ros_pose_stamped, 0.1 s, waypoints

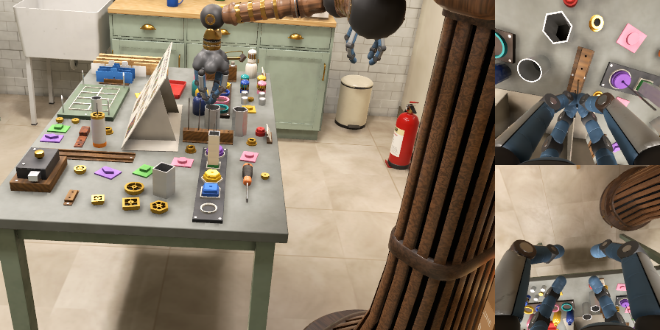R 525 -302 307, 0 0 -100, 0 100 0, 69, tips 0 -45 179, 44 0 179, 0 44 179, -44 0 179. L 762 193 162, 0 0 -100, -93 -37 0, 0, tips 0 9 179, 9 0 180, 0 -10 179, -10 0 180. Base. Camera -680 1238 872, 67 -57 -48, -62 -78 6
right_pose: {position: {x: 0.5255, y: -0.3016, z: 0.3073}, orientation: {x: 0.000, y: -1.000, z: 0.000, w: 0.001}}
right_gripper: {position: 0.0692}
right_thumb: {thumb_x: 0.0000, thumb_y: -0.0445, thumb_z: 0.1792}
right_index: {index_x: 0.0444, index_y: 0.0000, index_z: 0.1788}
right_middle: {middle_x: 0.0000, middle_y: 0.0443, middle_z: 0.1787}
right_ring: {ring_x: -0.0443, ring_y: 0.0000, ring_z: 0.1788}
left_pose: {position: {x: 0.7622, y: 0.1927, z: 0.1618}, orientation: {x: -0.829, y: 0.559, z: -0.002, w: 0.001}}
left_gripper: {position: 0.0000}
left_thumb: {thumb_x: 0.0000, thumb_y: 0.0088, thumb_z: 0.1791}
left_index: {index_x: 0.0093, index_y: -0.0002, index_z: 0.1797}
left_middle: {middle_x: 0.0000, middle_y: -0.0103, middle_z: 0.1793}
left_ring: {ring_x: -0.0097, ring_y: -0.0003, ring_z: 0.1797}
base: {forward: 0.0000, left: 0.0000, turn_left: 0.000}

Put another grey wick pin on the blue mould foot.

right_pose: {position: {x: 0.5249, y: -0.3021, z: 0.3075}, orientation: {x: 0.000, y: -1.000, z: 0.000, w: 0.000}}
right_gripper: {position: 0.0690}
right_thumb: {thumb_x: 0.0000, thumb_y: -0.0445, thumb_z: 0.1793}
right_index: {index_x: 0.0445, index_y: 0.0000, index_z: 0.1791}
right_middle: {middle_x: 0.0000, middle_y: 0.0450, middle_z: 0.1790}
right_ring: {ring_x: -0.0450, ring_y: 0.0000, ring_z: 0.1791}
left_pose: {position: {x: 0.7614, y: 0.1924, z: 0.1861}, orientation: {x: -0.831, y: 0.556, z: -0.002, w: 0.000}}
left_thumb: {thumb_x: 0.0000, thumb_y: -0.0062, thumb_z: 0.1700}
left_index: {index_x: -0.0137, index_y: -0.0002, index_z: 0.1647}
left_middle: {middle_x: 0.0000, middle_y: 0.0117, middle_z: 0.1653}
left_ring: {ring_x: 0.0133, ring_y: -0.0003, ring_z: 0.1647}
